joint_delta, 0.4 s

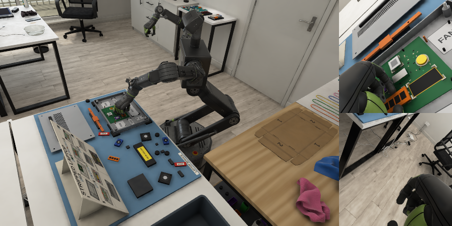R joints 92 106 -65 103 120 -87 -37, 303 -478 206, 0 0 -100, 76 64 0, 17, tips 17 24 107, 17 70 108, 7 43 74, -10 40 66, -21 39 59. L joints -50 134 28 118 57 -56 110, 479 306 22, -1 1 -100, -87 -48 0, 10, tips 18 -29 107, 18 -63 108, 6 -44 65, -10 -42 58, -22 -41 53. Torso joints 257. Base. Camera 333 1417 954, -10 -76 -64, -99 7 7

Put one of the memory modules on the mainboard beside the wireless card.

R500500500500500500500501t500500501i501499500m500500499r500500499l501500499 L507499499500507500493490t500497498i500505498m500500500r500500500l500500500 B500500500
